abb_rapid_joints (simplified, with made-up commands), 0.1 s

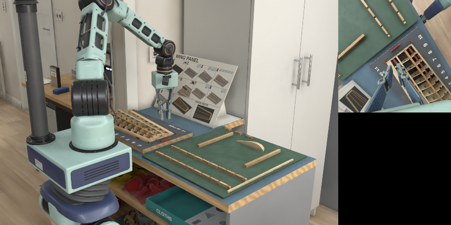R joints -57 41 -45 101 37 52 -72, 491 206 113, 2 2 -100, -93 38 -1, 16. Torso joints 430. Base. Camera -592 -1081 701, 62 72 -33, 76 -65 -1
MoveAbsJ [-56.6,40.8,-44.9,101.4,36.9,52.1,-72.3], v10, fine, tool0;
g_MoveTo 16.0;
Set_torso [429.9];
Set_base [0.0,0.0,0.0];

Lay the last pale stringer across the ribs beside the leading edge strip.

MoveAbsJ [-53.0,40.0,-47.1,104.2,37.6,52.1,-71.3], v400, fine, tool0;
Set_base [0.1,0.0,0.0];
